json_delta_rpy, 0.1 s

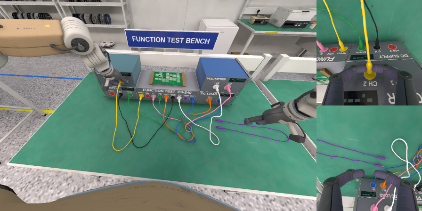R 370 -371 986, 29 3 -96, -11 99 0, 19, tips 0 -18 130, 0 18 130. L 546 266 1000, 44 0 -90, 0 100 0, 7, tips 0 12 129, 0 -11 130. Base. Camera 96 7 1384, 64 7 -77, 10 -99 0

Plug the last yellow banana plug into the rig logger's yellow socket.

{"left": {"position": {"x": 1.5, "y": -0.1, "z": 0.2}, "grip": 0.00, "thumb": {"thumb_x": 0.0, "thumb_y": -2.0, "thumb_z": -1.0}, "index": {"index_x": 0.0, "index_y": 3.0, "index_z": -2.0}}}
